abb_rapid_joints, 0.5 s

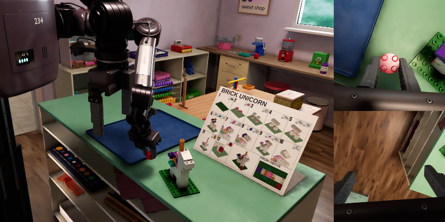R joints 132 30 -122 100 -76 34 154, 488 -154 377, 0 0 -100, 0 100 0, 110. L joints 86 26 -124 98 -76 -20 64, 423 224 67, 8 39 -92, 98 -21 0, 29. Torso joints 875. Base. Camera 786 -667 644, -30 87 -38, 94 34 5
T_ROB_R: MoveAbsJ [132.5,29.9,-121.9,100.4,-75.5,33.7,154.5], vmax, fine, tool0;
T_ROB_R: g_MoveTo 110.0;
T_ROB_L: MoveAbsJ [86.0,26.3,-124.1,98.2,-75.8,-19.9,63.7], vmax, fine, tool0;
T_ROB_L: g_MoveTo 29.2;
Set_torso [874.8];
Set_base [0.0,0.0,0.0];

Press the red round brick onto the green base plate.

T_ROB_R: MoveAbsJ [132.5,30.0,-121.9,100.5,-75.5,33.7,154.5], vmax, fine, tool0;
T_ROB_L: MoveAbsJ [84.6,10.8,-123.4,78.2,-69.2,-17.4,38.1], vmax, fine, tool0;
T_ROB_L: g_MoveTo 0.0;
Set_base [0.0,-0.1,0.0];
